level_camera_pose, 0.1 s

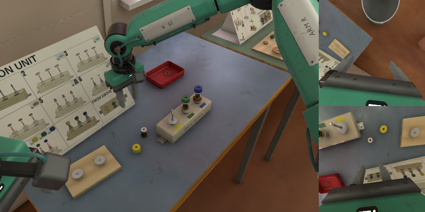R -113 530 588, -1 100 0, -74 0 -67, 42. L -187 329 123, 0 100 0, -24 0 -97, 110. Base. Camera 636, -2 69 72, 100 3 0
R472633397499600500426500433042 L453582281500600500476500403110 B500500500

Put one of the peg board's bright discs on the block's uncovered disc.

R466632385500600500433500426042
